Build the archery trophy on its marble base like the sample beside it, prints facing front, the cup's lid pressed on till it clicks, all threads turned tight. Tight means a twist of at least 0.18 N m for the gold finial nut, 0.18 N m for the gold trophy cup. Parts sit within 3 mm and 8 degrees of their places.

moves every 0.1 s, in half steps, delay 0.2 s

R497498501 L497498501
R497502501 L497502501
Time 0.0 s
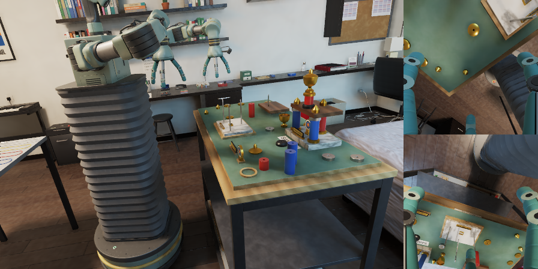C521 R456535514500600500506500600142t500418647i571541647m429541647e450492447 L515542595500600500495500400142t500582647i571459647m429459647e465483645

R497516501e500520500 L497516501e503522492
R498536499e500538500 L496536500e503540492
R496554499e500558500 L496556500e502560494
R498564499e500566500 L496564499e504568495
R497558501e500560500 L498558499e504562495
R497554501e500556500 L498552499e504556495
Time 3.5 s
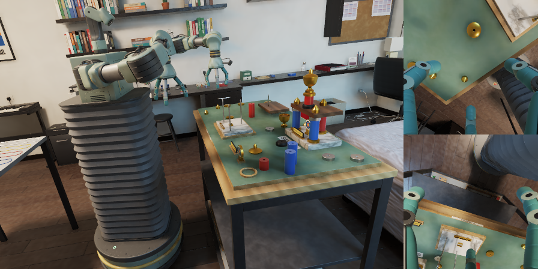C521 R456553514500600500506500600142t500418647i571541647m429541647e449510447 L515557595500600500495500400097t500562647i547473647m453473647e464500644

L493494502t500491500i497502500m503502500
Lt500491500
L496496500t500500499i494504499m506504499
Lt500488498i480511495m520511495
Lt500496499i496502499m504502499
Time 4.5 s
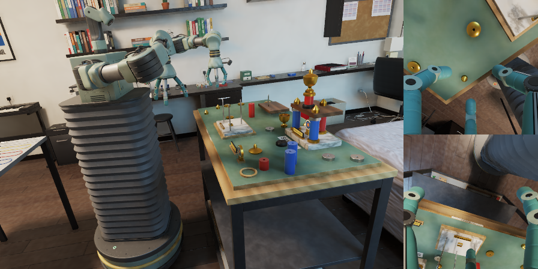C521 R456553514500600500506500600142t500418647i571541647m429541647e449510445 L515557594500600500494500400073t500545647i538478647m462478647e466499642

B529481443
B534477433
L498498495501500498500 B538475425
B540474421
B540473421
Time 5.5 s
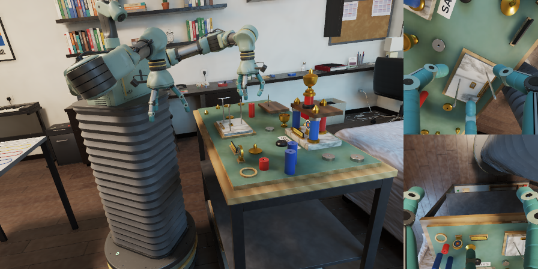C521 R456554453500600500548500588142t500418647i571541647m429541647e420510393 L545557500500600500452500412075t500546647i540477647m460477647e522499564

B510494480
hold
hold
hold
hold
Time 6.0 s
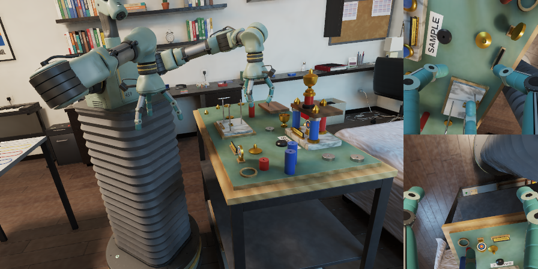C521 R453554441500600500556500583142t500418647i571541647m429541647e414510387 L545557480500600500445500417076t500546647i540477647m460477647e527499550

hold
hold
hold
L497496503
hold
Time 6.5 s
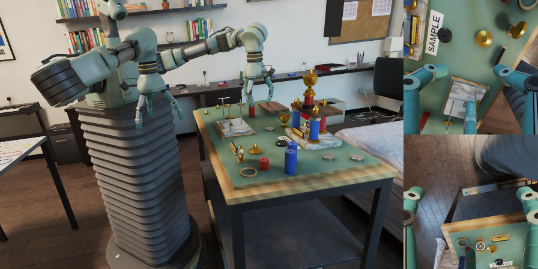C521 R453554442500600500556500583142t500418647i571541647m429541647e413510387 L546557481500600500445500417076t500546647i540477647m460477647e527500549

hold
hold
hold
L494498523500494500500
L490496552500486500500
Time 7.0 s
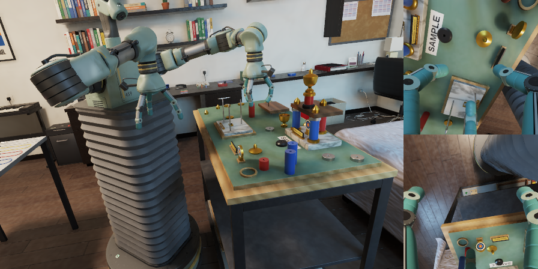C521 R453553442500600500556500583142t500418647i571541647m429541647e413510387 L545557481500600500445500417076t500546647i540477647m460477647e527499550

L485494588500476500500
L480492612500470500500
L476492628500466500500
L476494636500464500500
L475496638500462500500
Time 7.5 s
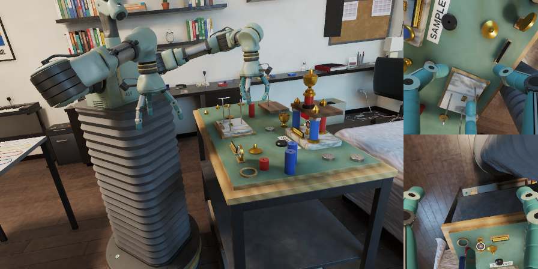C521 R453553442500600500556500583142t500418647i571541647m429541647e413510387 L543557495501600500456500410076t500546647i540477647m460477647e527500567

L475496638499460502500
L476496636501460503500
L476496636501462503500
L475498638502462501500
L473498637500462500500
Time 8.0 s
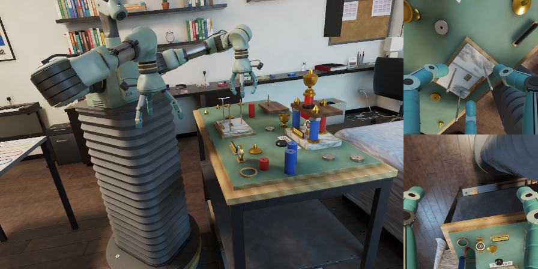C521 R453553442500600500556500583142t500418647i571541647m429541647e413511387 L539556521501600499480499402076t500546647i540477647m460477647e523502590

L473498637500462500500
L474498635502462501500
L476500636502462501500
L476504636502462501500
L476506636502462501500
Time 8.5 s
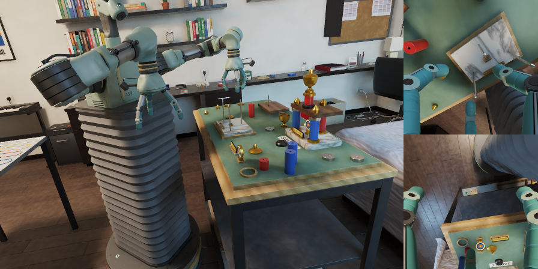C521 R453553442500600500556500583142t500418647i571541647m429541647e413511387 L534556549501600499508499400076t500546647i540477647m460477647e511508616

L474508635502462501500
L474508635502462501500
L474508635500462500500
L474508635502462501500
L474508635502462501500e407530551
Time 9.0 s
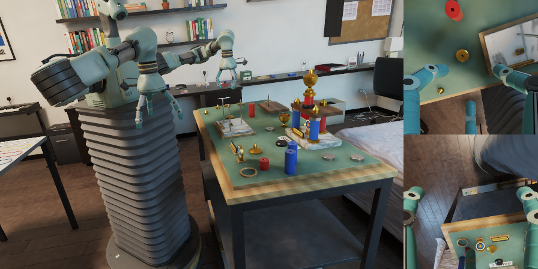C521 R453553442500600500556500583142t500418647i571541647m429541647e413511387 L529558581500600499538499407076t500546647i540477647m460477647e488521638

L474508633502462501500e407510545
L475508631502464501500e403488543
L476506623503466499500e410478535
L479506609503470499500e424472527
L483502587503476499500
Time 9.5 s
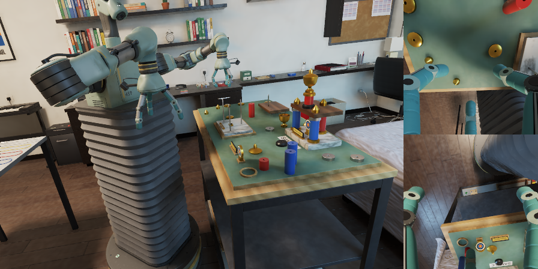C521 R453553442500600500556500583142t500418647i571541647m429541647e413510387 L525561606500600499559499419076t500546647i540477647m460477647e472525646

L487502565500482500500
L492500540500488500500
hold
hold
hold
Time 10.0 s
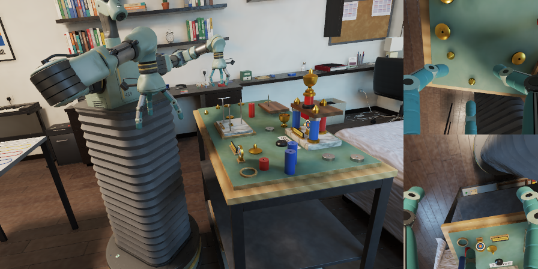C521 R453553442500600500556500583142t500418647i571541647m429541647e413511387 L522562625500600500573500431076t500546647i540477647m460477647e459521650

hold
hold
hold
L497496497
hold
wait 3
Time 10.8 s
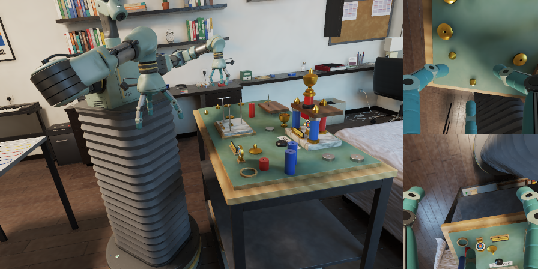C521 R453553442500600500556500583142t500418647i571541647m429541647e413511387 L522562625500600500573500432076t500546647i540477647m460477647e459521650

hold
L496498500500502500500
L493502502499502502500
L490506503500504504500e499488502
L487508506500506506500e497484501
L486512508500508506500e494476500
L483514511497508508500e491472501
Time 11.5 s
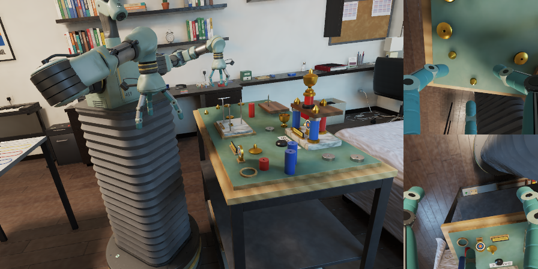C521 R453553442500600500556500583142t500418647i571541647m429541647e413511387 L521563625498600500571502430076t500546647i540477647m460477647e458520651

L481518512497508509500e487464501
L478518513494508511500e489460500
L478518513494510511500e490452498
L480514514493508508500e491446497
L479514516493508508500e496444494
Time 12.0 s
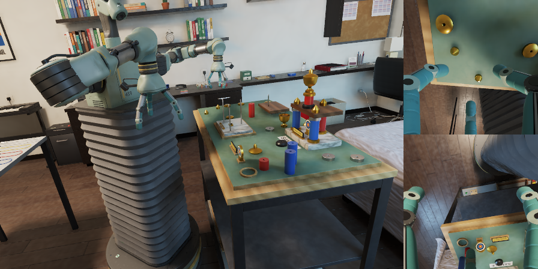C521 R453553442500600500556500583142t500418647i571541647m429541647e413511387 L518567628491600497567504426076t500546647i540477647m460477647e456513651

L479512516493506508500e496442492
L482510515493504506500e502434488
L486510516494502504500e508430484
L490506516495498502500e509426480
L496502518496496500500e515428476
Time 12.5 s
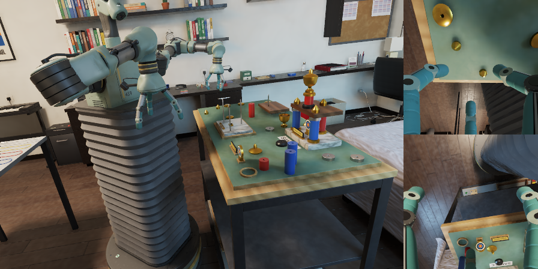C521 R453553442500600500556500583142t500418647i571541647m429541647e413511387 L514570631485599493563504423076t500546647i540477647m460477647e455500649

L502500518496496499500e521428472
L508498518497494497500e526430469
L513496517500494494500e530434466
L516494519501492492500e535438464
L520494520503492491500e535442462
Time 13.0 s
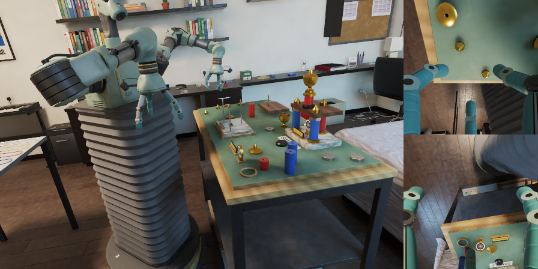C521 R453553442500600500556500583142t500418647i571541647m429541647e413510387 L515571635486598490566502425076t500546647i540477647m460477647e459485643

L525492520505492491500e540448461
L528492521508492490500e540454461
L528492521508492490500e540460461
L529492519509494488500e537466463
L525492518508494490500e534472466
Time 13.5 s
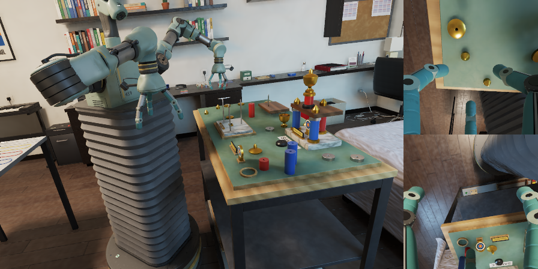C521 R453553442500600500556500583142t500418647i571541647m429541647e413511387 L521571639492599493570500429076t500546647i540477647m460477647e466474635

L522492515508496490500e532478471
L519494513507496492500e529484474
L517494511507498494500e525488479
L512494509506498496500e518492485
Le512496492
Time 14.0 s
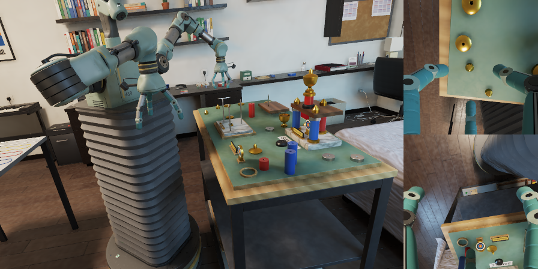C521 R453553442500600500556500583142t500418647i571541647m429541647e413511387 L527570643499600499572500431076t500546647i540477647m460477647e472469629

hold
hold
hold
L500518504500504500500
L507540511500508500500
L513570517500514500500
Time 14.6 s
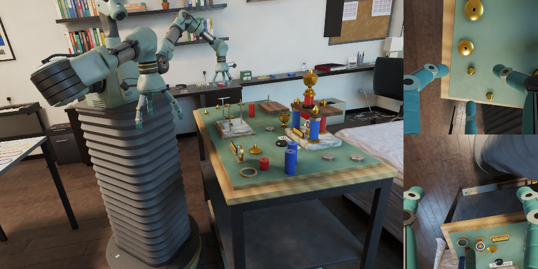C521 R453553442500600500556500583142t500418647i571541647m429541647e413511387 L528569643500600500573500431076t500546647i540477647m460477647e473468628

L518586521501518498500
L518590521501520498500
L516584521501518498500
L513568517501514498500
L508552514501512498500
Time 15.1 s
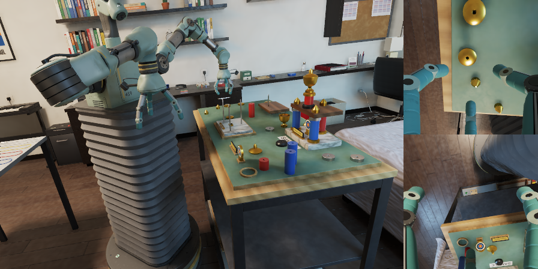C521 R453553442500600500556500583142t500418647i571541647m429541647e413511387 L531585647500600500565500424076t500546647i540477647m460477647e480481633

L504530508
L500512504500504500500
hold
hold
hold
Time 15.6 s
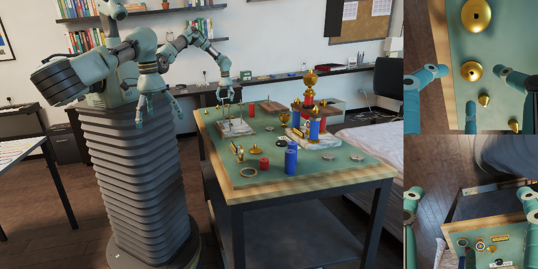C521 R453553442500600500556500583142t500418647i571541647m429541647e413511387 L533594649500600500560500420076t500546647i540477647m460477647e482488635

L496508499t500496497i496502497m504502497
L496520499t500495496i495503496m505503496
L496532499t500495495i496502495m504502495
L498536499t500495494i496502494m504502494
L498534499t500495499i496502499m504502499
L498528499t500487497i485509495m515509495
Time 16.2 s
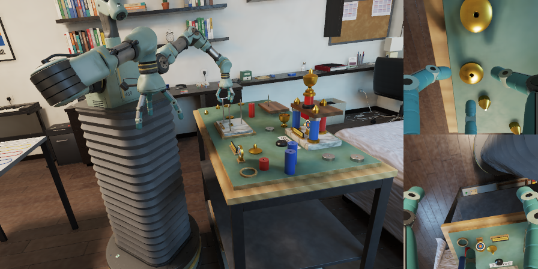C521 R453553442500600500556500583142t500418647i571541647m429541647e413511387 L533598649500600500560500420064t500540642i535480643m465480643e483491635

L496520499t500498499i499500500m501500500
L496512499t500494498i491505496m509505496
Lt500491496i487507493m513507493
Lt500503500i504498500m496498500
L498498499t500507500i509495501m491495501
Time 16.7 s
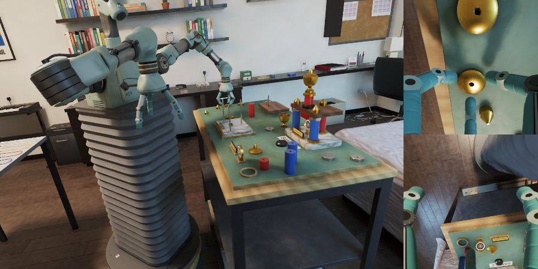C521 R453553442500600500556500583142t500418647i571541647m429541647e413511387 L533604649500600500560500420045t500532639i526485639m474485639e485494636

hold
hold
hold
hold
L496500499
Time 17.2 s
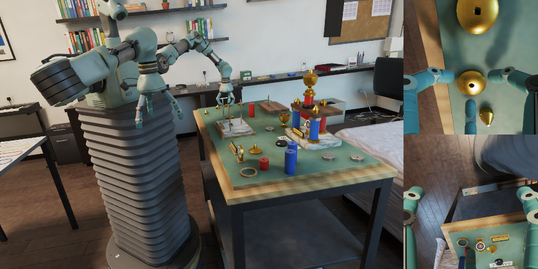C521 R453553442500600500556500583142t500418647i571541647m429541647e413511387 L533604649500600500560500420057t500537638i531482638m469482638e485495636

L496502499
L496504499
L497504501
L497504501
L497506501
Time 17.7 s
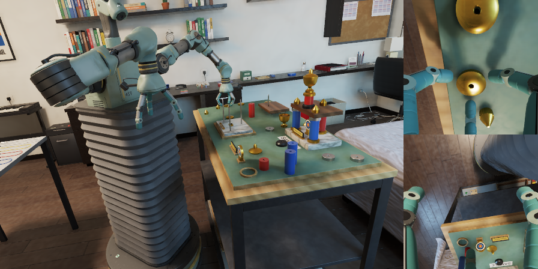C521 R453553442500600500556500583142t500418647i571541647m429541647e413511387 L533605649500600500560500420057t500536638i532481638m468481638e485495636

L498506499
L498504499
L498496499
hold
hold
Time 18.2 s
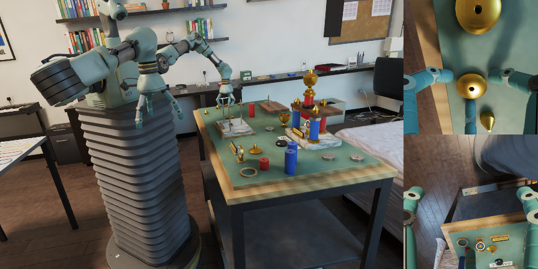C521 R453553442500600500556500583142t500418647i571541647m429541647e413511387 L533606649500600500560500420057t500536638i532481638m468481638e485496636

hold
Lt500501500
hold
Lt500500499i498501497m502501497
L496502500t500495495i496503494m504503494
L496508500t500495495
Lt500496496i496502497m504503497
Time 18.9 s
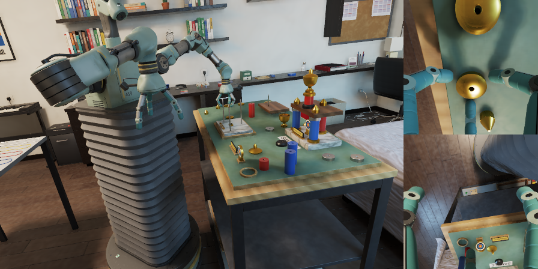C521 R453553442500600500556500583142t500418647i571541647m429541647e413511387 L533606649500600500560500420056t500537638i531482637m469482637e485496636

L498504499i496502499m504502499
Lt500499499i495503500m505502500
Lt500498500m505502500
Lt500497500i500501500m500500499
Lt500500501i498501499m502501499
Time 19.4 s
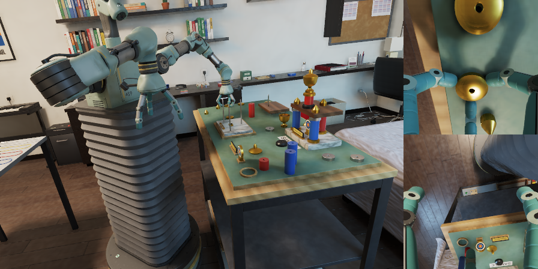C521 R453553442500600500556500583142t500418647i571541647m429541647e413511387 L533607649500600500560500420044t500532633i525486633m475486633e486497636

Lt500498500i495503497m505503497
Lt500496498i491504495m508505496
L496488499
L498466495t500495498i493503497
L495444479m507503497
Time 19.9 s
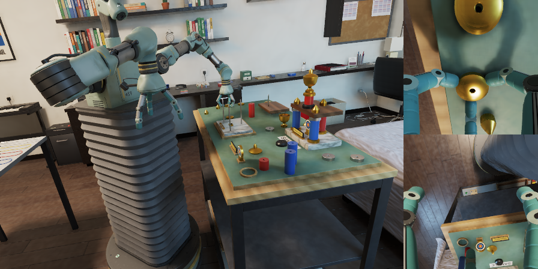C521 R453553442500600500556500583142t500418647i571541647m429541647e413511387 L533607649500600500560500420041t500531633i524487632m476487632e486497636

L490430445
L482432410
L479436384
L477440372
L476442368
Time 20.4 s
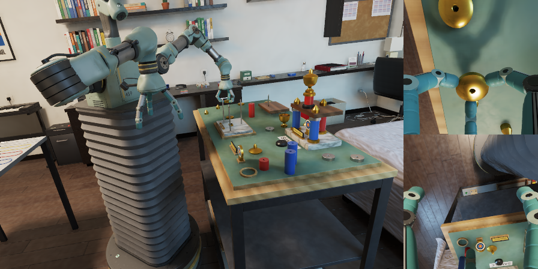C521 R453553442500600500556500583142t500418647i571541647m429541647e413511387 L531595637500600500560500420041t500531633i524486632m476486632e484484632

L476444368
L476446368
L476446368
L476446368
L476444368
